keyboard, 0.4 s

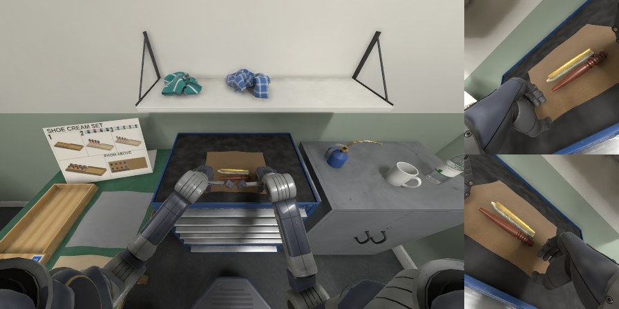R 113 556 361, 0 99 10, 0 -10 99, 31, tips 15 24 124, 21 70 125, 4 70 125, -12 71 122, -27 72 109. L -95 556 365, 0 99 10, 0 10 -99, 31, tips 15 -24 124, 21 -69 125, 4 -70 125, -12 -71 122, -28 -72 109. Base. Head 0 46. Camera 1550, 0 72 70, 100 0 0

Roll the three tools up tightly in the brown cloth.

R> d2 f4 L> a3 f4
